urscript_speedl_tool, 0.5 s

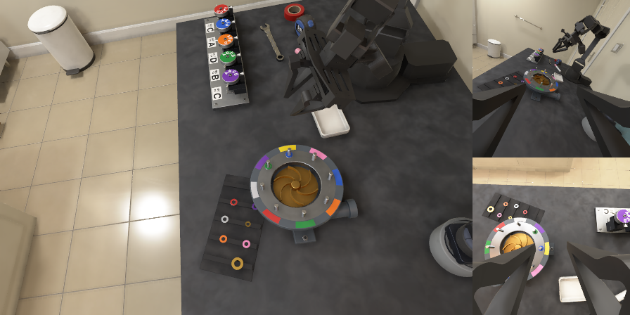R 54 439 354, -47 88 -5, -19 -5 98, 40. L 83 419 -37, -6 21 98, 93 -34 13, 66. Camera 1438, -10 87 49, 99 12 0

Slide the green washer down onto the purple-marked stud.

halt
